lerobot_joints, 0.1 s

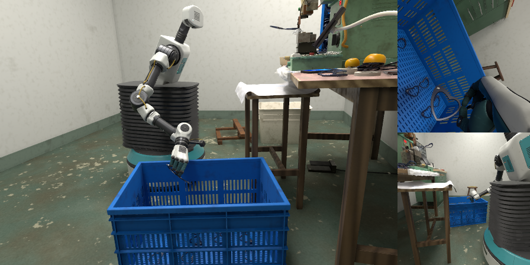R joints 4 43 80 -14 -62 79, 337 -650 329, -28 -34 -90, 48 -86 17, 0, tips 18 38 107, 19 54 108, 7 44 67, -10 41 60, -22 41 54. Torso joints 18. Camera 728 -1604 821, -27 92 -28, 96 27 -5
{"j1.pos": 4.5, "j2.pos": 43.5, "j3.pos": 80.0, "j4.pos": -13.7, "j5.pos": -61.8, "j6.pos": 79.1, "grip.pos": 0, "thumb_x.pos": 17.6, "thumb_y.pos": 37.9, "thumb_z.pos": 106.9, "index_x.pos": 18.8, "index_y.pos": 53.7, "index_z.pos": 108.0, "middle_x.pos": 6.8, "middle_y.pos": 44.1, "middle_z.pos": 67.3, "ring_x.pos": -9.8, "ring_y.pos": 41.4, "ring_z.pos": 59.9, "little_x.pos": -21.9, "little_y.pos": 40.6, "little_z.pos": 54.5, "t1.pos": 17.8}

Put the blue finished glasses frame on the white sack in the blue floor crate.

{"j1.pos": 5.9, "j2.pos": 44.6, "j3.pos": 77.6, "j4.pos": -1.9, "j5.pos": -57.5, "j6.pos": 73.9, "grip.pos": 0, "thumb_x.pos": 17.9, "thumb_y.pos": 41.0, "thumb_z.pos": 105.1, "index_x.pos": 18.8, "index_y.pos": 50.6, "index_z.pos": 106.1, "middle_x.pos": 6.8, "middle_y.pos": 44.1, "middle_z.pos": 67.5, "ring_x.pos": -9.9, "ring_y.pos": 41.4, "ring_z.pos": 59.9, "little_x.pos": -21.6, "little_y.pos": 40.7, "little_z.pos": 54.6, "t1.pos": 17.8}
